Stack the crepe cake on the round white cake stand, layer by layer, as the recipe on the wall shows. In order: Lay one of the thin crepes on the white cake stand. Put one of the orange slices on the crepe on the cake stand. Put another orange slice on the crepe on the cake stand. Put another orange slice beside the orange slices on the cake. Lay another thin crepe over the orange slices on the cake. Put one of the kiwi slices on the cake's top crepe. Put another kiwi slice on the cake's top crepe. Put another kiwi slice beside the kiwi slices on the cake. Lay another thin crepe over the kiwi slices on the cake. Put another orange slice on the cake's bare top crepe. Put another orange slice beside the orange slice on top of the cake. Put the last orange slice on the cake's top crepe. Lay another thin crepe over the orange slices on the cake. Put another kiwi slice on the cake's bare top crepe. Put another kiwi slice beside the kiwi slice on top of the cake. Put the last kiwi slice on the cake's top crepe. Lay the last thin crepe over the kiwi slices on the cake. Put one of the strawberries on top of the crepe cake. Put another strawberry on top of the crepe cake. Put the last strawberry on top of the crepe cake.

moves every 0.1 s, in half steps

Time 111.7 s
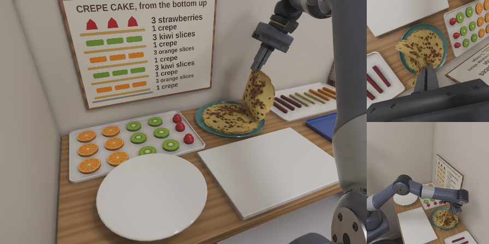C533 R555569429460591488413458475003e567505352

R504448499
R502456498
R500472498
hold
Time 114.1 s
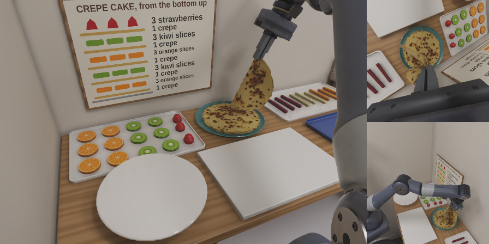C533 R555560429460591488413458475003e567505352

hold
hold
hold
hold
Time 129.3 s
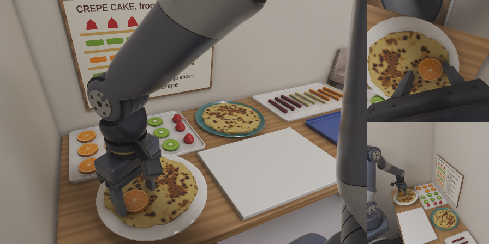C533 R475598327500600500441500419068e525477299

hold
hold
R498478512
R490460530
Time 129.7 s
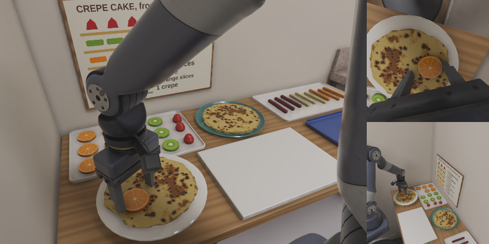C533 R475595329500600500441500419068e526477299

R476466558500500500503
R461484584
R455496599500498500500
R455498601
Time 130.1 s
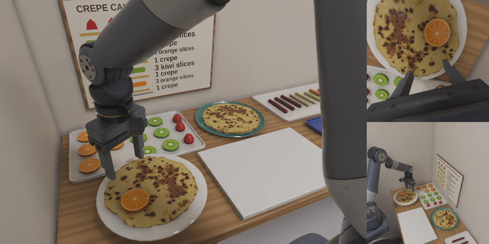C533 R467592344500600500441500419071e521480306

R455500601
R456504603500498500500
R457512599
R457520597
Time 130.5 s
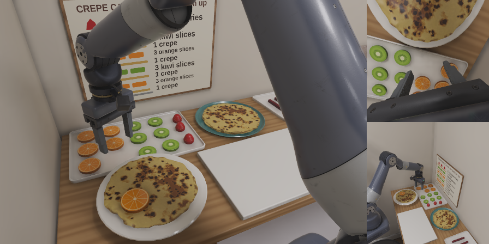C533 R456594369500600499442500418071e512491320

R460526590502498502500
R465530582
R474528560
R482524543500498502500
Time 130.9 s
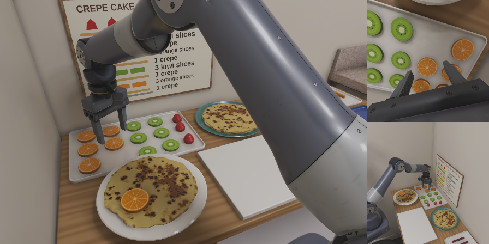C533 R448601385500600499443500418071e505505331

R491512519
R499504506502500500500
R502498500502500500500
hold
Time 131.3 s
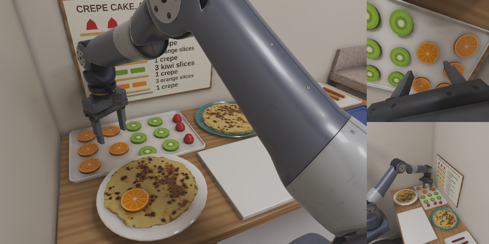C533 R447602387500600500444500417071e503508333

R502498498500498500500
R505498493500484500500
R511500488500468502500
R516500484500462502500
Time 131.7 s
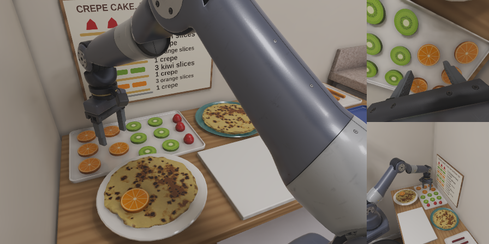C533 R449602385499600500457500410071e504507332

R521502479500462500500
R519508477500462500500
R518514481500464500500
R511514488500478500500
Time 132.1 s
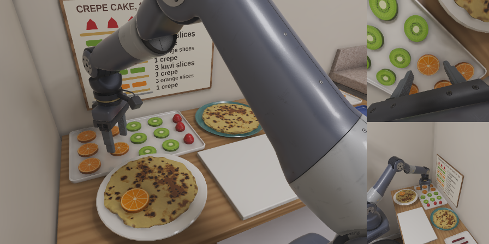C533 R452604381500600500483500401071e506503330

R505514495
R504518497
R502520498
R502516500
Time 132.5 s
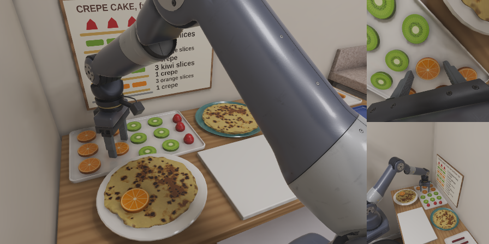C533 R452609381500600500484500401071e505504331

R502512500
hold
R502500498
R502498498500500500497
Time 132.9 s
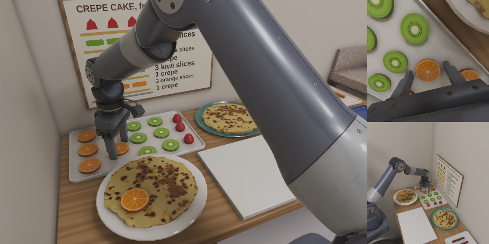C533 R452610381500600500484500401071e505505331

hold
R502498500500500500497
R502498500
R502498500500500500497
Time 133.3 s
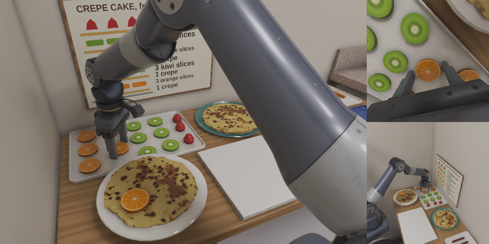C533 R452610381500600500484500401062e504505331

hold
R502498500500500500497
hold
R502498500500500500497
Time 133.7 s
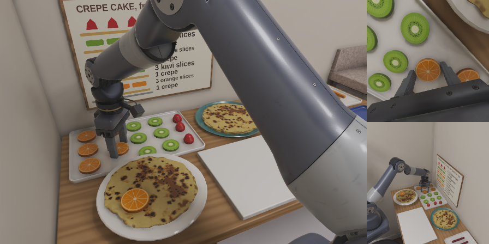C533 R452610381500600500484500401056e504506332

hold
R502498498500500502497
hold
R504496499
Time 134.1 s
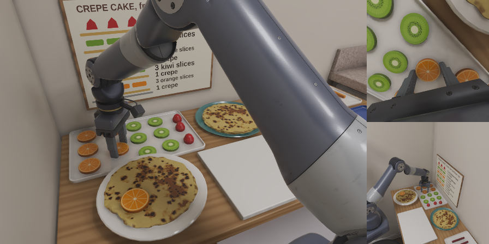C533 R452610381499600500484500401054e505505331

R502482500
R502466500500500500497
R502452500
R502448500
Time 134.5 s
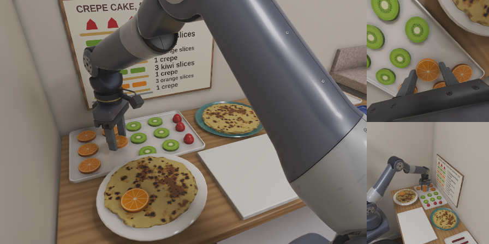C533 R452602381499600500484500401053e506503330

R502466500
R502488498
hold
hold
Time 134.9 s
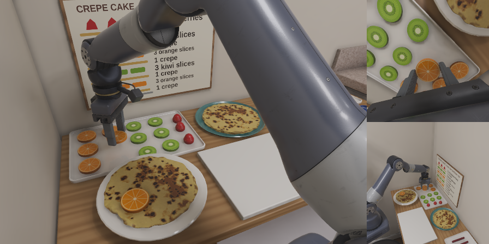C533 R452599381500600500484500401053e507501329

hold
hold
hold
hold
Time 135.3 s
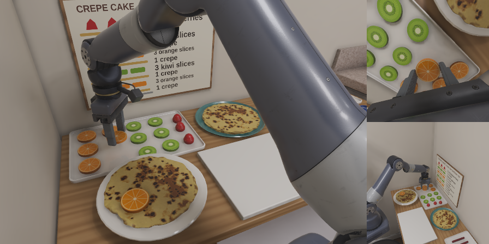C533 R452599381500600500484500401053e507501329

hold
R516488482
R533478463
R547470447
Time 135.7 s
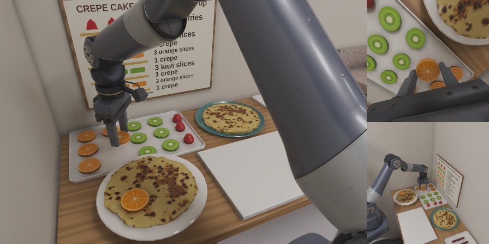C533 R457596375499600500484500401053e510497326

R556470436
R563476429
R565484426
R565492426
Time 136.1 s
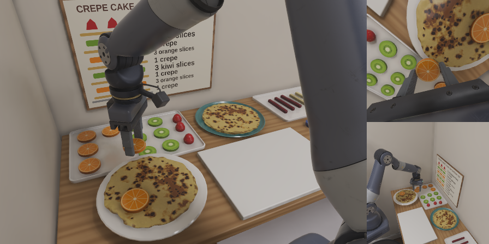C533 R469592362499600500484500401053e520484315

R567498426
R567500426
R567498426
R565500426500500498500
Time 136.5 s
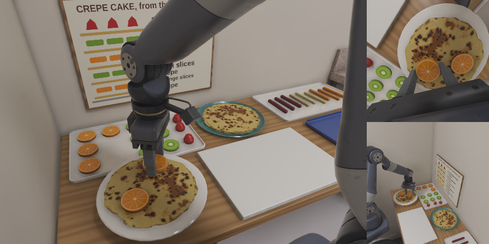C533 R485592344499600500484500401053e531476304

R561504429
R547518447
R532530467
R514528484
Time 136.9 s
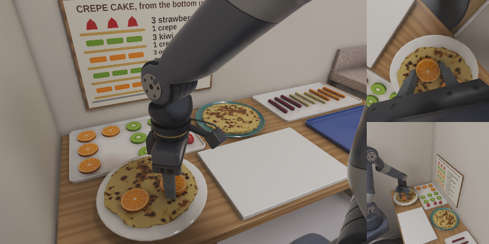C533 R494597334500600500484500401053e536474298

R505518493500500500515
R502508500
hold
hold
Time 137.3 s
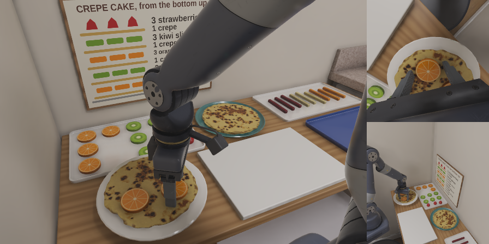C533 R494598334500600500484500401068e535474299

hold
hold
hold
R491478507
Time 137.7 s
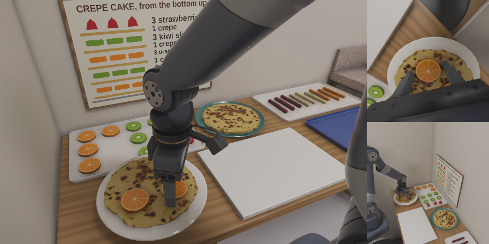C533 R494598334500600500484500401068e535474299

R476460517500500502503
R451468537501500506500
R425484557501502510500
R412494567502504512500
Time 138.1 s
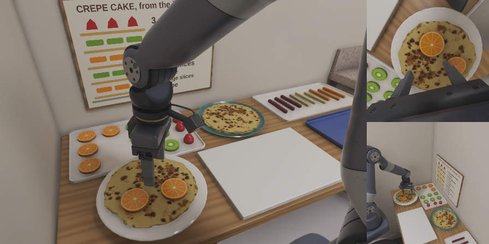C533 R481592343495600501483500401071e533475301

R412498565504502514500
R410500567504502514500
R408500567504502514500
R410502567502504514500
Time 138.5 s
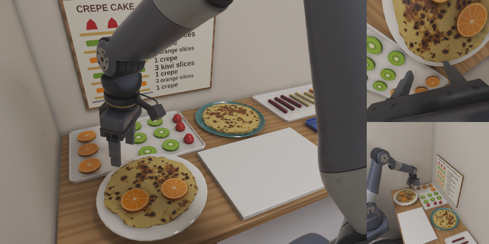C533 R460592358486599503481500402071e522482311

R410506567502504514500
R414514566504502514500
R416520564504502516500
R419522560504504516500
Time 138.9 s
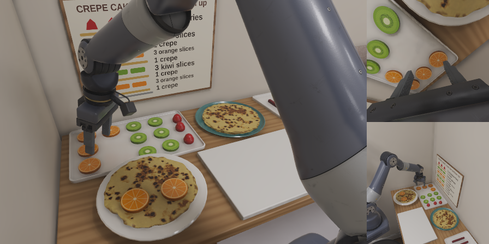C533 R443595370477597505480500402071e511492320

R427524555504504514500
R441522542504502514500
R462520530504502514500
R482510517503502510500
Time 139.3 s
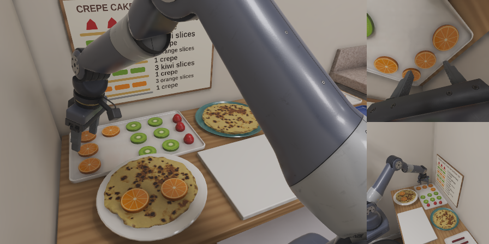C533 R429601379468594507477500403071e504502327

hold
R502498500
hold
R502500500
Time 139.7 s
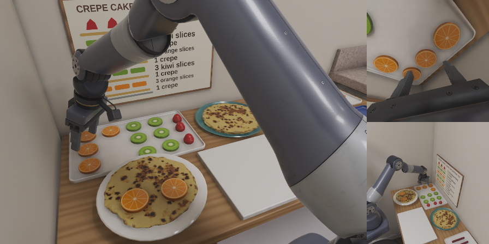C533 R429601380467594508477500403071e504502327

R502510500
R502520500
R502528498
R502530498
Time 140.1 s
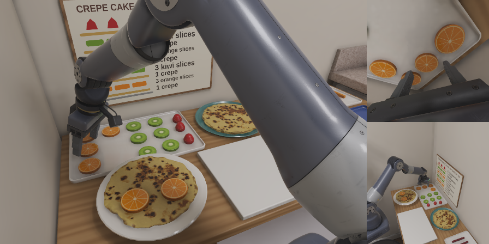C533 R429606380467594508477500403071e503504328

R502524500
R502516500
R502506500
hold
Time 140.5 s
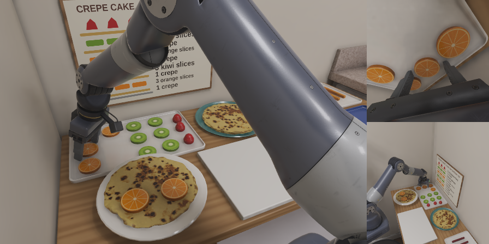C533 R429609380467594508477500403071e502506329

hold
R502498500500500500497
hold
R502498500500500502497
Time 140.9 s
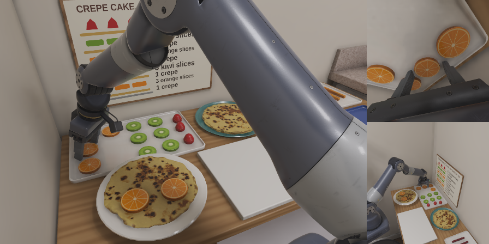C533 R429609380467594508477500403065e502506329

hold
R502498498500500500497
hold
R502498500500500500497
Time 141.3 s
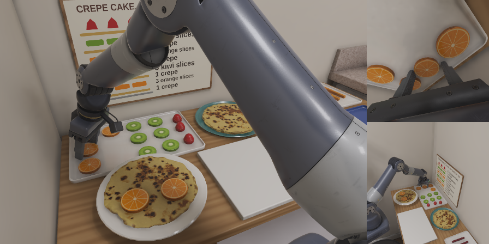C533 R429609380467594508477500403059e502506329

hold
R502498500500500500497
hold
R502498498500500500497
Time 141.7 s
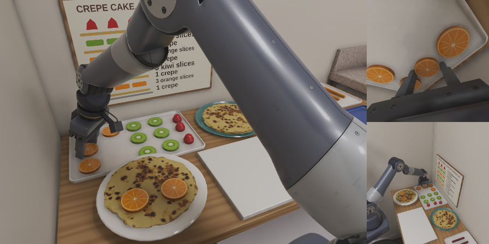C533 R429609380467594508477500403056e502506329

hold
R504496499
R504482499500500500497
R502466500
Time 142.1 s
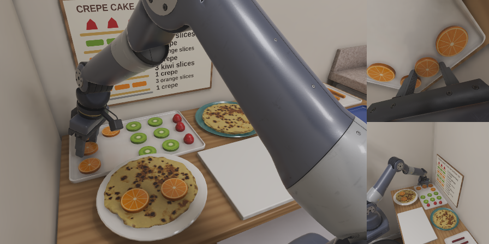C533 R429608380467594508477500403054e502505329

R502452500
R502450500
R502464500500500500497
hold
